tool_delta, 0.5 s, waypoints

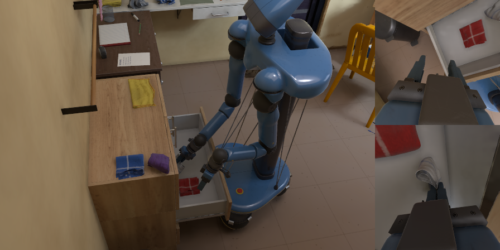R -45 1737 1410, -61 79 -10, -77 -62 -14, 7. L 92 1510 1079, -34 94 -6, 39 20 90, 60. Base. Camera 2124, 1 71 71, 100 -1 0

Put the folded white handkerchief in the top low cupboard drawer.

R500455498513500500499 B500500500
